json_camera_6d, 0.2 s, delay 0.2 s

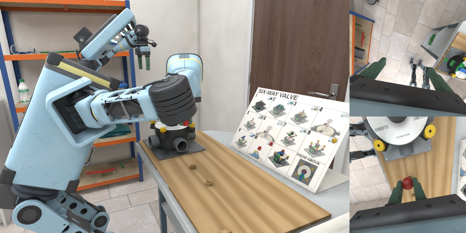R 41 19 877, 3 96 28, 92 -14 37, 27. L -184 -293 1386, 3 96 28, 48 23 -85, 110. Base. Camera 442, -3 -96 -28
{"right": {"position": [0.041, 0.019, 0.877], "rotation": [-0.392, -0.248, 0.886, 0.919, -0.139, 0.368], "gripper": 0.027}, "left": {"position": [-0.184, -0.293, 1.386], "rotation": [0.877, -0.160, 0.453, 0.480, 0.228, -0.847], "gripper": 0.110}, "base": [0.000, 0.000, 0.000]}

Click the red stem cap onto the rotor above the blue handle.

{"right": {"position": [0.009, -0.032, 0.957], "rotation": [-0.393, -0.252, 0.884, 0.919, -0.140, 0.368], "gripper": 0.000}, "left": {"position": [-0.184, -0.293, 1.386], "rotation": [0.877, -0.160, 0.454, 0.480, 0.228, -0.847], "gripper": 0.110}, "base": [0.000, 0.000, 0.000]}
